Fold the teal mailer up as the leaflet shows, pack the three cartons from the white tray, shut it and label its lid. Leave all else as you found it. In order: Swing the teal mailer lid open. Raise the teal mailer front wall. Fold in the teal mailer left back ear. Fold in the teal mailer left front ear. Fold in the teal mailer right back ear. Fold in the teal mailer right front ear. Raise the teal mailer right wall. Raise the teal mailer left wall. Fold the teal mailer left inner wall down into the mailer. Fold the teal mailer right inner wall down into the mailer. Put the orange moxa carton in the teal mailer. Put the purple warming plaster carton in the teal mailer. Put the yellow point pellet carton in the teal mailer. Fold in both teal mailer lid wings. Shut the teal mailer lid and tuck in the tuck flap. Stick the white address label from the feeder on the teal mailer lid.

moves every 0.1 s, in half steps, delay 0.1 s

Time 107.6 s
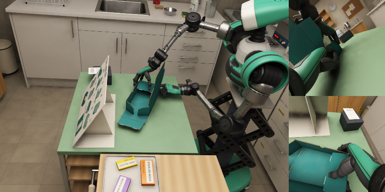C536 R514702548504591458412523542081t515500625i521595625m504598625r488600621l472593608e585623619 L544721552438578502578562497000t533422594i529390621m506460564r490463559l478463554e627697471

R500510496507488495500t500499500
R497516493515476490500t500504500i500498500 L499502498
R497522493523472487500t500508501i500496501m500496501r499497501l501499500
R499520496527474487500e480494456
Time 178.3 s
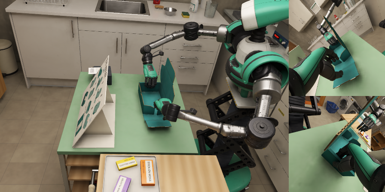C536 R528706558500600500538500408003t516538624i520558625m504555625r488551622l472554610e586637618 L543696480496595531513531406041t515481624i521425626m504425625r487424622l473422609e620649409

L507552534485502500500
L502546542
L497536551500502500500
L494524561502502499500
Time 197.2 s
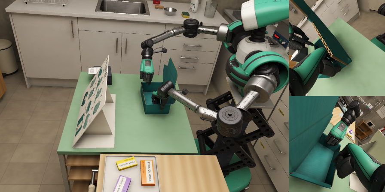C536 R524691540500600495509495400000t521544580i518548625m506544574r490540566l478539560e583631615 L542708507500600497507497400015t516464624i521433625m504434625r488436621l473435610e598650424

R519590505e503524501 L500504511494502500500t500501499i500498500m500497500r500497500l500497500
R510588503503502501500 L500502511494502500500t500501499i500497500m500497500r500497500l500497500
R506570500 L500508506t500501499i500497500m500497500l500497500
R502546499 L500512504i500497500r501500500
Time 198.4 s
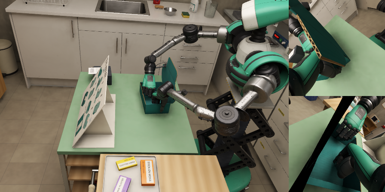C536 R528714541499600499506499400000t521544580i518545624m506544574r490540566l478539559e585641614 L543712508500600493505493400022t516466623i521428625m504430625r488433621l472430610e596652426

Rl499500500 Lt500497500i500502500
Lt500498500
L497504499502500499500t501490497i500506499m500502499r500501500
Ri499504501 L499502496506500500500t502480492i500511497m501505498r500503499
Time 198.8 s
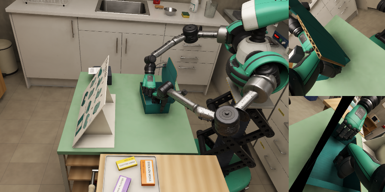C536 R528714540500600499506499400000t521544580i518545624m506544574r490540566l477539559e585641614 L543712508500600493505493400022t515467624i521428625m504430625r488433621l472431610e596652426

Rl501500500 L497502493511500500500t503473488i500515496m501507498
Ri499504502 L496500491511500500500t503475489i500516496m500507498r500503499
Ri498506502 L498500490511498500500m500508498r500504499l500501500
R499516507502500499500 L499500492511500500500i499517496m500509498r500505499
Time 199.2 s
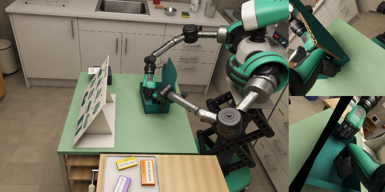C536 R527714540500600499506499400000t521544580i518545623m506544574r490540566l478539559e585641614 L543712507500600500505500400015t516461622i521430625m504431624r488434621l472431610e598652424

Ri498506502 L500498494513500501500t503480491i499517496l500502500
R500516504i498506502 L497496493513500501500m500508498r501504499l500502500
Ri498507502 L498496494513500501500t503482492i500513496r500502500l500503500
Ri498506502 L499496496513500499500t503483492i500515495m500506498r500502500l500503500
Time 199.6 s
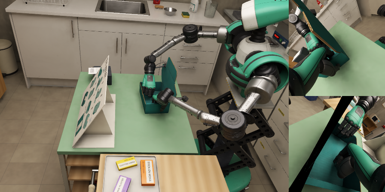C536 R527714541500600499506499400000t521544580i518546623m506544574r490540566l478539559e585640614 L543712506499600509505509400004t516455620i521435624m504437624r488438621l472433610e601653422

Ri498507502l499501501 L499496496513500499500
L499496496513500499500t503483492m501507498r500503499l500502500
Ri498508503 L499498496511500500500i499516495
hold
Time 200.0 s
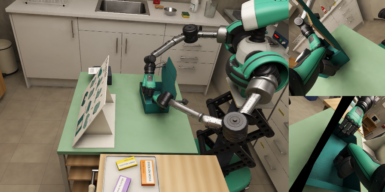C536 R527714541500600499506499400000t521544580i518546623m506544574r490540566l478539560e585640614 L543711506499598517505517402003t516455621i521435625m504437624r487438621l472436610e603654421

Ri498506502 Lt502482492i499517494m500508497l500501500
Ri499504501
Rl500499500
Ri499504501
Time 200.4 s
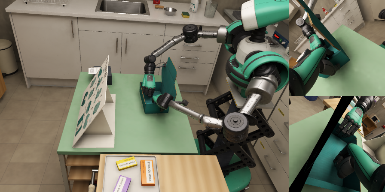C536 R527714541500600499506499400000t521544580i518546623m506544574r490540566l477539560e585640614 L543711506499598519505519402003t516455621i521436625m504437625r487438621l472437610e604655421

Ri499505502
Ri499504502l500500499 Lm500509496r501504499l500501500
Ri499503501
Ri499501500
hold
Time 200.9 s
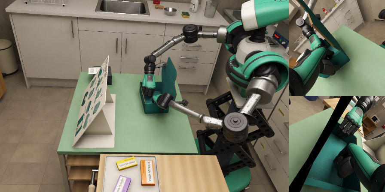C536 R527714540500600499506499400000t521544580i518545623m506544574r490540566l478539559e585640614 L543711506499598519505519402003t516455621i521436625m504437625r488438621l472437610e604655421

Ri499502501 L500498500497500499500
L501498502488500498500
Ri500501500 L499498503482500498500
Ri499500500 L499500503480500499500
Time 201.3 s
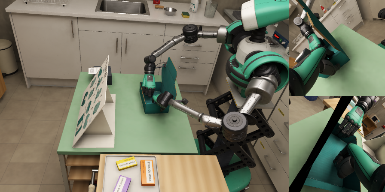C536 R527714540500600499506499400000t521544580i518544623m506544574r490540566l478539559e585640614 L543711506500599514504514401003t516455621i521436625m504437624r488438621l472438610e603654421

R495494504497498499500i500499500l500500501 L499500503480498499500
R483456500493498499500i499500500e497484499 L499500503480498499500
R474420483487500499500i500501500e491474493 L501502502485500500500
R473410459485498500500e488474481
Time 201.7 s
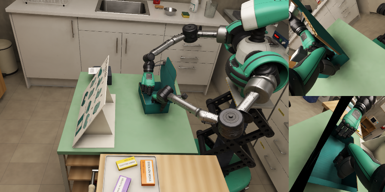C536 R525708540500600496507496400000t521544580i518545623m506544574r490540566l478539560e584640614 L542711506500600500505500400003t516456622i521436625m504438624r488440621l472438610e599652423

R479420442484498498500i499504501e483484468
R479424431485498500500 L500502500498500501500
R484440422484500498500 L500502500
R493464412480500499500i500502501
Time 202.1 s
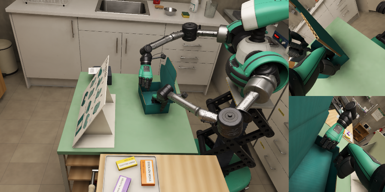C536 R521691528501599485508485401000t521544580i518545624m506544574r490540566l478539560e581635609 L542711506500600498505498400003t516456622i521436625m504438624r488440621l472438610e598652424

R501498411478500498500
R508530417476500499500e497540454
R507538441480500499500
R504524473
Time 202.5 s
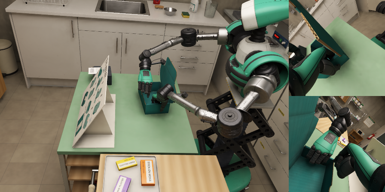C536 R521692510503595470508470405000t521544580i518547624m506544574r490540566l478539560e579640599 L543711506500600498505498400003t516456622i521436625m504439624r488440621l472438610e598652424

hold
hold
hold
hold
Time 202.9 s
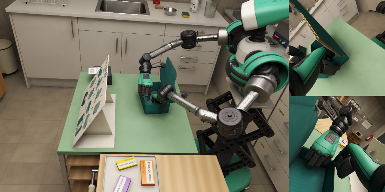C536 R522693508503595468508468406000t521544580i518547624m506544574r490540566l478539560e580643596 L543711506500600498505498400003t516456622i521436625m504439624r488440621l472438610e598652424

hold
R502502499 Lt501481491m501508496r500502499l500501500
hold
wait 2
R502504495 Lt500487494i500512496m500507497
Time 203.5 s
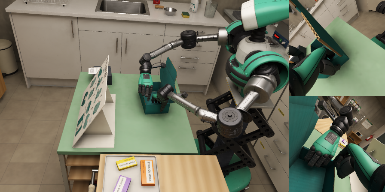C536 R522694508503595468508468406000t521544580i518547624m506544574r490540566l478539560e580643597 L543712506500600498505498400003t516456622i521437625m504439624r488441620l472439610e598652424

R505508491 Lt500490496i500510497m500506498r500501500
R505514491 Lt499492497i500508497m500505498
R503518497 Lt499493498m500504499r499500500
R502520499 Lt499494498i499507498
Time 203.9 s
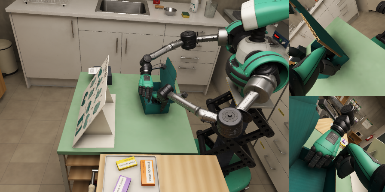C536 R523695506503595468508468406000t521544580i518547624m506544574r490540566l478539560e580643596 L543711506500600498505498400004t516458623i521437624m504439624r488441621l472439610e598652424

R502520499 Li499506499m501503499
R502520499 Lr500499501
R501524502i499501500 Lt500494498
R501524502
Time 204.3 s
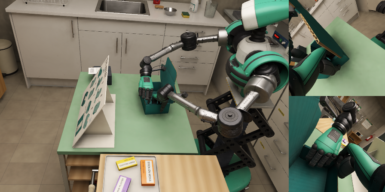C536 R523697506503594467508467406000t521544580i518547624m506544574r490540566l478539560e580645595 L543711506500600498505498400005t516458623i520437625m505439624r487440621l472439610e598652424

Ri499502501 Lr501501500
R500522500502500499500i500501500 Lt500494498l500501500
Ri499503501 Li500505498m500502499
Ri500501500
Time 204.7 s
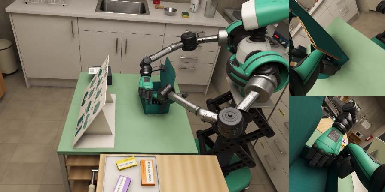C536 R523697506503594466508466406000t521544580i517547624m506544574r490540566l478539560e580646595 L543711506500600498505498400005t515459623i520437625m505439624r488441621l472439610e598652424

Ri499502501
hold
hold
R501526502i500501500
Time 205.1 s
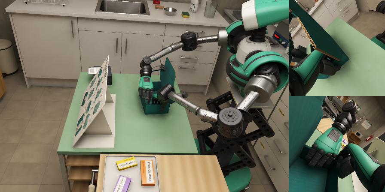C536 R523698506503594466508466406000t521544580i517547624m506544574r490540566l478539560e580646595 L543711506500600498505498400005t515459623i520437625m505439624r488441621l472440610e598652424

R501530502i499502501
Ri500501500
R501524502
R500490506509498501500
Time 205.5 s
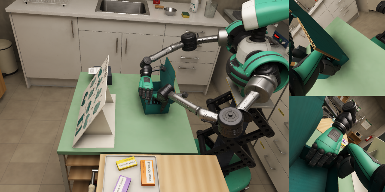C536 R523698506503594466508466406000t521544580i517547624m506544574r490540566l478539560e580646595 L543711506500600498505498400006t515459623i520437625m505439624r488441621l472440610e598652424

R498452516513498501500e490452517
R492428540513498501500i500498500
R490436566513496501500
R489454586515496500500
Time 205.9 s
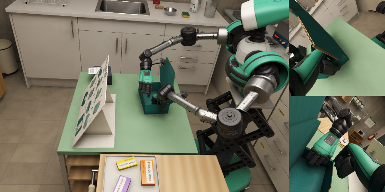C536 R522690510502596473509473404000t521544580i517548624m506544574r490540566l478539560e579639599 L542711506500600498505498400005t515458623i520437625m505439624r488441621l472440610e598652424

R487464591513496501500i500501500
R484468595513496501500e507466538
R485472588513496501500
R491480558i500499500
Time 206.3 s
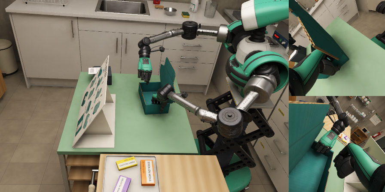C536 R519681531502599483512483402000t521544580i517548624m506544574r490540566l478539560e581632607 L543711506500600498505498400005t515459623i520437625m505439624r488441621l472440610e598652424

Ri500498500
Ri500499500
Ri500501500
hold
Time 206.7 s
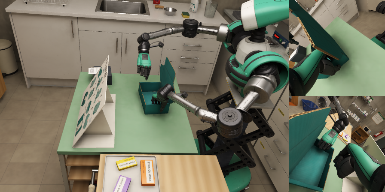C536 R518679536502599486513486402000t521544580i517547624m506544574r490540566l478539560e581630610 L543711506500600498505498400005t515458623i520437625m505439624r488441621l472440610e598652424

hold
R496486538502506499500 Lt502487495i500509498m500505498r500502499
R494472576506514500500i500502501 L501502504t504476489i500514495m500508496r500503499
R497466600506518500500e530472565 L509502522500502500500t504475488i500515495
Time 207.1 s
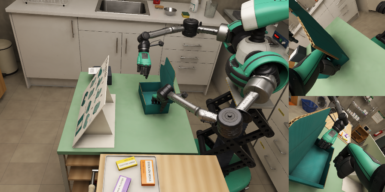C536 R517677541501599487510487401000t521544580i518546624m506544574r490540566l478539560e582629611 L543711506500600498505498400005t516458623i521437625m505439624r488441621l472440610e598652424

R508474600506518498500e538474569 L517502543500504500500
R515480602506518498500e543482569 L520500555500506500500i499515494
R523488601506518500500e547488570 L520502556
R525490600506516500500e555488567 L520502556500504500500
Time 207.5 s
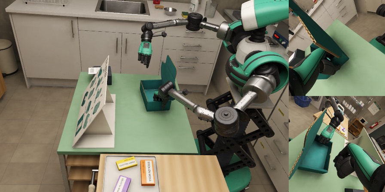C536 R519672561501600491497491400000t521544580i518548625m506544574r490540566l478539560e589625625 L546711514500600498502498400003t516457623i520437625m505439624r488442621l472440610e596653427

R527492601506516498500e554490560 L522502556500506500500
R527492599506518498500e556492555 L521500554500506500500
R527492599506518498500e559492550 L520500555500506500500
R525490600506518500500 L520502555
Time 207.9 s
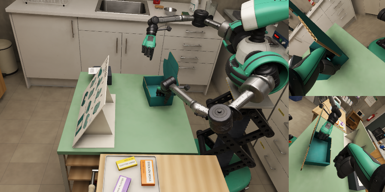C536 R524670582500600495484495401000t521544580i518548625m506544574r490540566l478539560e601623639 L550711526500600498499498400003t516457623i520437625m505440623r488442621l472440610e592655432

R525492600506516500500 L519502553501504502500
R527494599506516500500 L513502533t502477488i501516494
R524492592506516498500
R515496559
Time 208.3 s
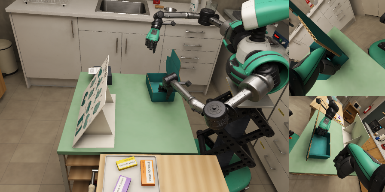C536 R529668603499600499473498404000t521544580i518548625m506544574r490540566l478539560e612622647 L553711534500600498496498400003t517457623i521437625m505439623r488442621l472440610e589656438

R507498523502504499500
hold
hold
Lt501483492i499512496m500506497
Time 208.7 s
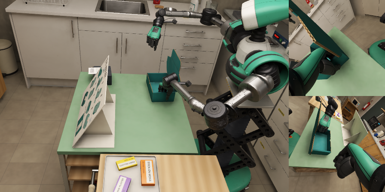C536 R531667608500600500469500405000t521544580i518548625m506544574r490540566l478539560e617622650 L553711534500600498496498400003t517457623i522437625m505439623r488442621l472440610e589656438

R500502500 Lt500494498i500504499m500502499r500501500
Lt500501500i500499500m500499500r500499500l500499500
Lt500501500i500499500m500499500r500498500l500498500
Lt500501500i500498500m500498500r500498500l500497500
Lt500502500i500498500m500498500r500497500l500497500
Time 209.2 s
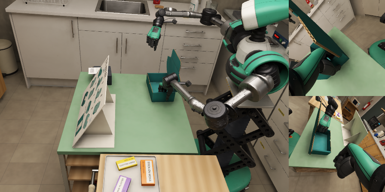C536 R530667608500600500470500405000t521544580i518548625m506544574r490540566l478539560e616622649 L553711534500600498496498400007t517459623i521435625m505438624r488441621l473439610e589656438

Lt500508500i500494500m500494500r500493500l500493500
Lt499518501i500489500m500488501r500490500l500490500
Lt499522501i500484500m500484501r500485501l500487500
Lt499523501i500482500m500483501r500481501l500485500
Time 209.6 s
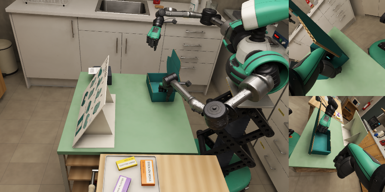C536 R530667608500600500470500405000t521544580i518548625m506544574r490540566l478539560e616622649 L553711534500600498496498400029t516471624i522426625m505428624r488432621l473429610e589656438

Lt499519500i500485500m500484500l500483499
Li500492500m500491500r500489500
Li499499500m500497500l500495499
Li499503500
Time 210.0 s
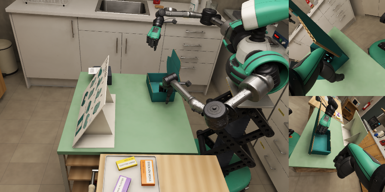C536 R530667608500600500470500405000t521544580i518548625m506544574r490540566l478539560e616622649 L553711534500600498496498400068t515493624i522409625m504411625r488413622l472410609e589656438

hold
Li500502500
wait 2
L500494500
L496456500502492499500
L491416495502484499500
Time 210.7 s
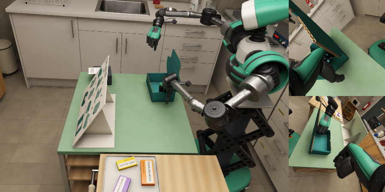C536 R530667608500600500470500405000t521544580i518548625m506544574r490540566l478539560e616622649 L553711534500600498496498400067t515494624i521412625m504412625r488412622l473410609e589656438

L484400476502478499500
L480406454502476499500
L474422429502476499500
L472436414500476500500
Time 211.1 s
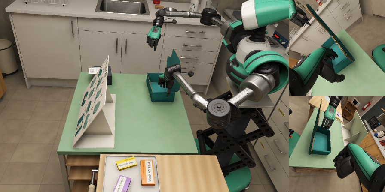C536 R530667608500600500470500405000t521544580i518548625m506544574r490540566l478539560e616622649 L550693530500600500510500401067t515494624i521412625m504412625r488412622l473410609e590649433

L470448404500476500500
L472456402499476498500
L475468400499470498500
L477480399500464500500
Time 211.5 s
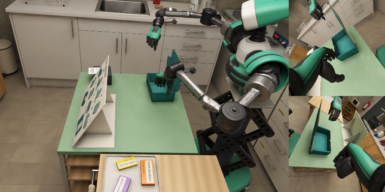C536 R530667608500600500470500405000t521544580i518548625m506544574r490540566l478539560e616622649 L544681511500600500527500404067t515494624i521412625m504412625r488412622l473410609e598643421

L478488397500460500500
L477492395500460500500
L479494394499460498500
L480494402499464498500
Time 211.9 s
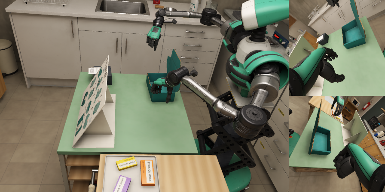C536 R530667608500600500470500405000t521544580i518548625m506544574r490540566l478539560e616622649 L540678492500600500549501413067t515494624i521412625m504412625r488412622l473410609e610637411

L487498436500476500500
hold
L499502498
hold
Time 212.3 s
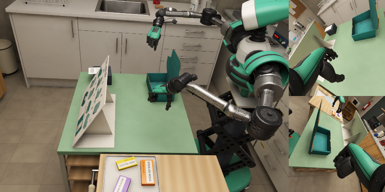C536 R531667608500600500470500405000t521544580i518548625m506544574r490540566l478539560e616622649 L537676476500600501566501425067t515494624i521412625m504412625r488412622l473410609e618634406

hold
Rt499500508i499509502m500500504r500500501
Rt498493528i499522505m499503521r500498513l501498505
Rt496470542i499542503m498524542r499510539l500501526
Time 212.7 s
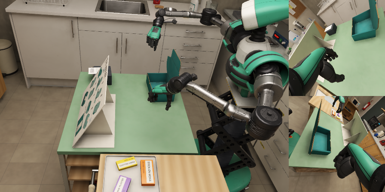C536 R530667608500600500470500405000t521544582i517549625m506543575r490540566l478539560e616622649 L537676476500600500566500425067t515494624i521412625m504412625r488412622l473410609e618634406

Rt495451533i503546499m498555543r498547553l497525545
Rt496453514i504532497m499551527r498564539l493555539
Rt498473501i502517496m500533507r499547515l493560515
Rt500488498i502510497m500516500r500521499l498535497
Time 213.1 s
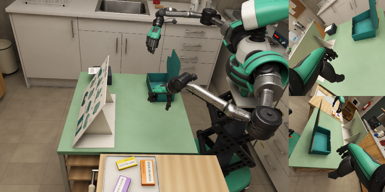C536 R530667608500600500470500405087t515495625i520599626m504595626r488591624l473577611e616622649 L537676476500600500566500425067t515494624i521412625m504412625r488412622l473410609e618634406

Rt500496499r500511498l501514494
Rl501507496
hold
Rl499506497
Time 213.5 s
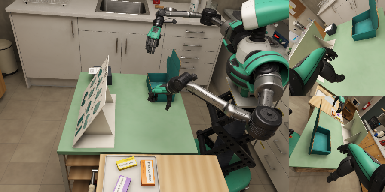C536 R530667608500600500470500405096t515488623i521606624m504606625r488606622l473599605e616622649 L537676476500600500566500425067t515494624i521412625m504412625r488412622l473410609e618634406

B499502495
B498507481
B496514463
B494519449
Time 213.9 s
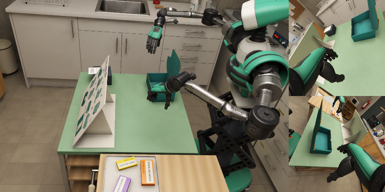C536 R534667611500600500466500406096t515488623i521606624m504606625r488607622l472604602e619622649 L535676479500600500563500423067t515494624i521412625m504412625r488412622l473410609e616634406

B494520446
B495518452
B496512466
hold
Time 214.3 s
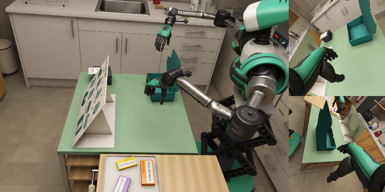C536 R548667619500600500453500412096t515488623i521606624m504606625r488607622l472604602e638622646 L532676488500600501552501415067t515494624i521412625m504412625r488412622l473410609e600634406

hold
hold
hold
hold
